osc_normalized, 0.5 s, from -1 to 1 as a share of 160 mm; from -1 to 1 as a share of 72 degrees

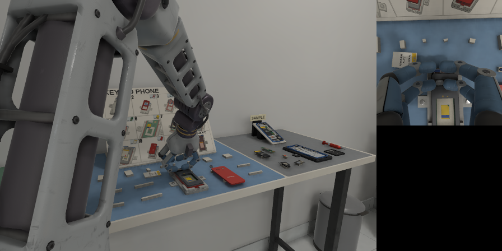R 888 128 30, 33 35 -88, 73 -69 -1, 4, tips 18 -12 128, 18 8 128, -18 14 131, -18 -14 130. Base. Camera 279 -164 323, 90 37 -23, 38 -92 0

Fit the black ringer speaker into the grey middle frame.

[0.000, 0.000, 0.000, 0.000, 0.000, 0.000, 0.68, 0.000, -0.039, 0.014, 0.000, 0.057, 0.012, 0.000, 0.068, 0.019, 0.000, -0.061, 0.017, 0.000, 0.000, 0.000]
